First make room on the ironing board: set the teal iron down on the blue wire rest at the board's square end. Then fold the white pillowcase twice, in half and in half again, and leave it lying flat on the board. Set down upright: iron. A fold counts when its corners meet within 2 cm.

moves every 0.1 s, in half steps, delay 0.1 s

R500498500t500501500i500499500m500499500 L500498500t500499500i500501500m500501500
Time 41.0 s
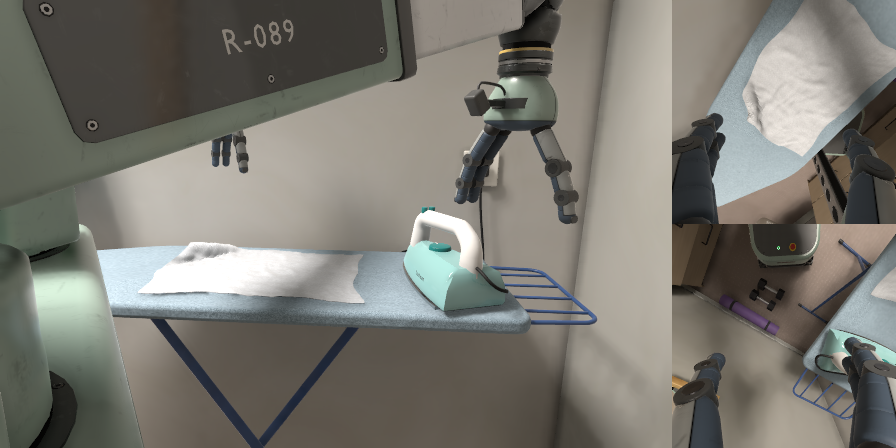C512 R555521389500600500448500586126t500425646i512574647m488574647e538466371 L445518480500600500552500414126t500575645i512426647m488426647e439465457

Rt500512500i500488500m500488500 L509498495503504501500t500488500i500512500m500512500
L522500491505510503500i500512500m500512500
Rt500511499i500489499m500489499 L541500483509520503500t500489500i500511500m500511500
Rt500507499i500490499m500490499 L559500474515530506500t500493499i500511499m500511499
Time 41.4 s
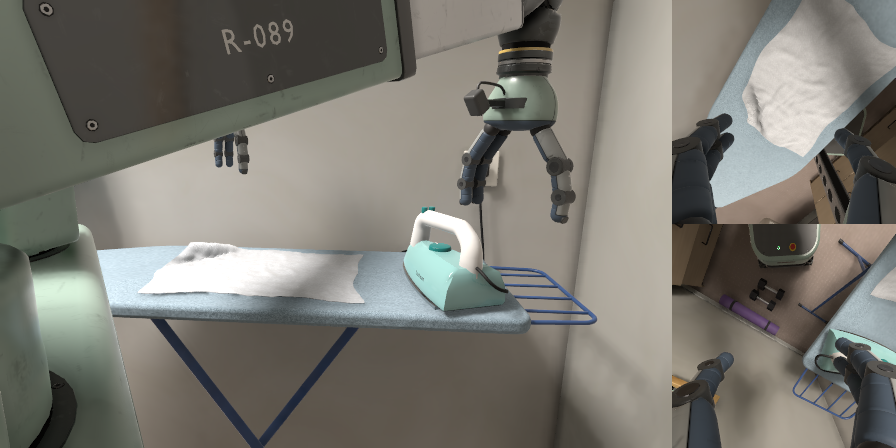C512 R555520389500600500448500586109t500436646i512562647m488562647e538466371 L447518479499600501549502413110t500564646i512437647m488437647e440465456

Rt500506500i500489500m500489500 L572502470517536507500t500494500i500511500m500511500
R501500497t500506500i500488500m500488500 L581502465520542508500t500494500i500511500m500511500
Rt500506500i500488500m500488500 L585502464520544508500t500494500i500505500m500505500
Rt500507500i500488500m500488500 L587502463520546508500t500493500i500505500m500505500
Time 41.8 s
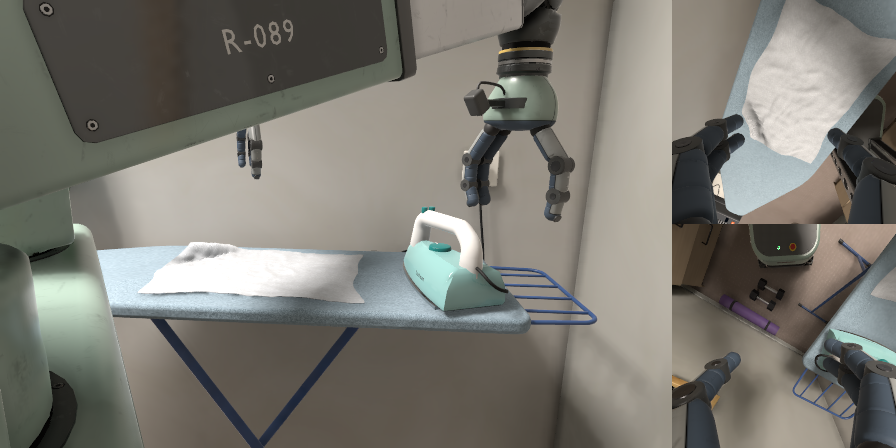C512 R555521389500600500448500586086t500445646i512548647m488548647e538466371 L460519475496599513527513405089t500556646i512450647m488450647e452466445

Rt500508500i500488500m500488500 L587504463520546508500t500492500i500505500m500505500
Rt500509500i500488500m500488500 L587504463521544508500t500501500i500501500m500501500
Rt500509500i500488500m500488500 L589506463521544508500t500494500i500508500m500508500
Rt500509500i500488500m500488500 L589506463521544506500t500497500i500502500m500502500
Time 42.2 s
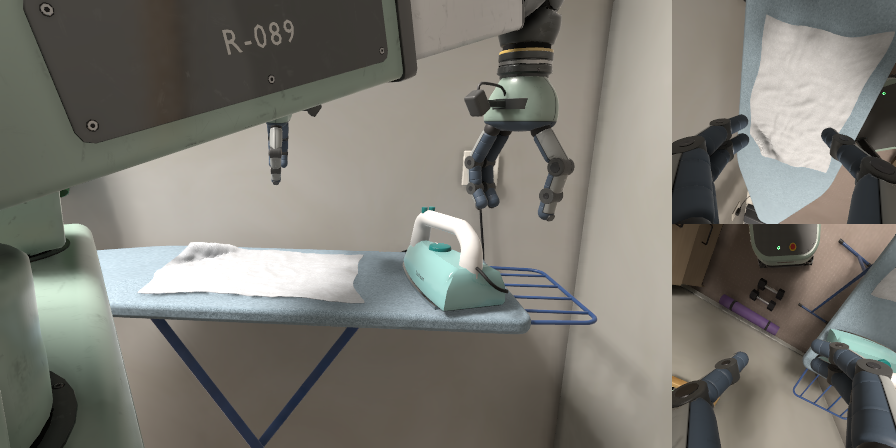C512 R555521389500600500448500586063t500454646i512534647m488534647e538466371 L474519469496597525503525403081t500551646i512454647m488454647e462468435

Rt500509500i500495500m500495500 L589506463522546503500t500496500i500501500m500501500
Rt500511500i500495500m500495500 L587508463522546503500t500494500i500504500m500504500
Rt500512500 L587508463521546501500t500499500i500499500m500499500
Rt500501500i500499500m500499500 L587508463521546501500
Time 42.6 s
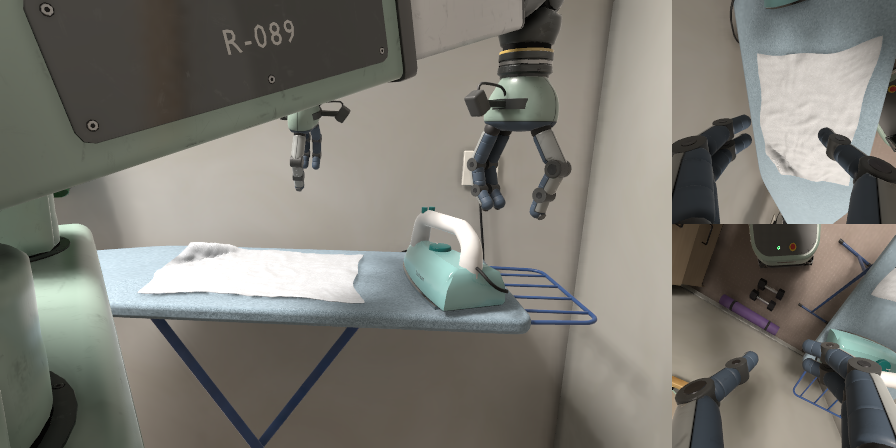C512 R555521389500600500448500586046t500465646i512527647m488527647e538466371 L486521464501594535481535408071t500546646i512457647m488457647e469470427

R500498500t500508498i500492498m500492498 L587510463523546499500i500497500m500497500
Rt500505500i500499500m500499500 L587510463522546497500
Rt500510498i500494499m500494499 L585512464522546495500
Rt500502501i500503501m500503501 L585512464522546495500
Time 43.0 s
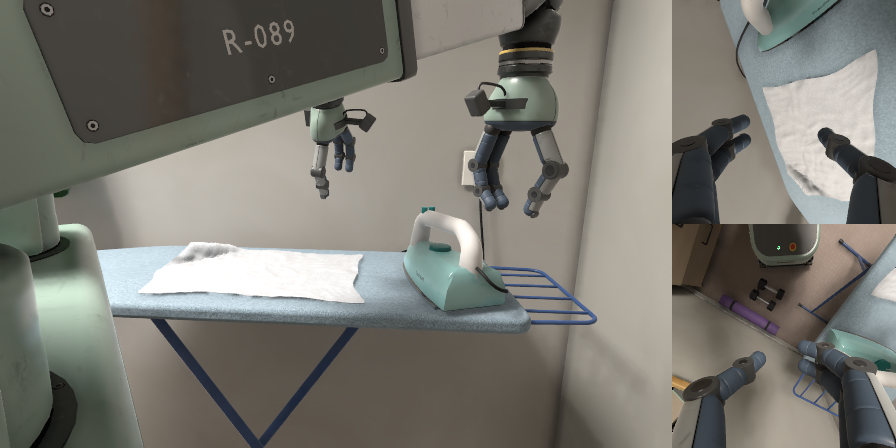C512 R555521389500600500448500586034t500472645i512523646m488523646e538466371 L500522459511589545459545421075t500547646i512455647m488455647e475474417

L585514464521544493500
Rt500498501 L585516464520544491500
L585516464520546491500
L583516464520546491500
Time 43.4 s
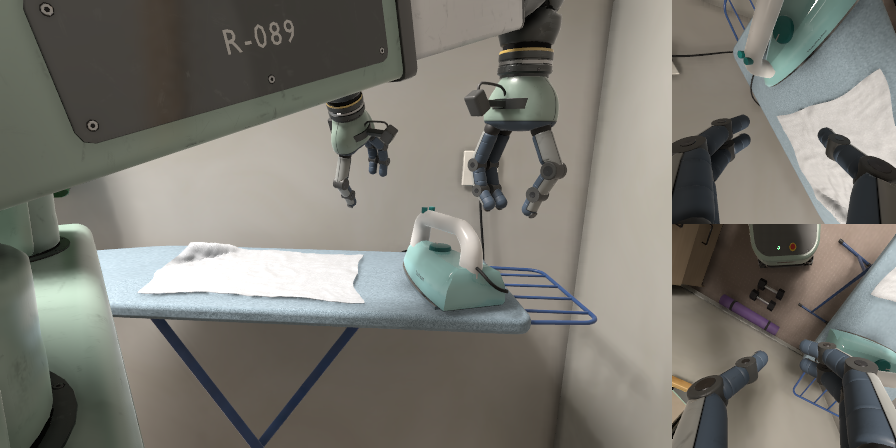C512 R555521389500600500448500586034t500474646i512525647m488525647e538466371 L514525454525583550444555438075t500547646i512455647m488455647e478479409

L583516464520546491500
L584516466522546489500
L580516468520544489500
L573514472518540490500
